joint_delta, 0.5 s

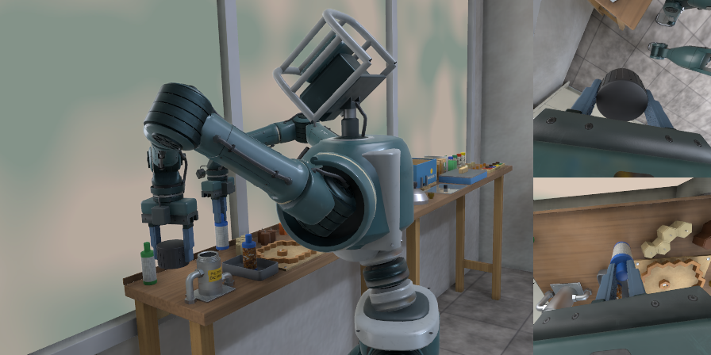R joints 120 53 -124 98 -73 79 -127, 472 -297 1015, 0 0 -100, -26 -97 0, 17. L joints 137 39 -130 117 -60 70 146, 390 172 1053, 0 -1 -100, -100 6 0, 65. Torso joints 406. Base. Camera -115 1104 1379, 29 -94 -16, -96 -29 -5

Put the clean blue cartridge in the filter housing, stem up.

R584446554485585600543483 L499500500500499499500492 B500500500
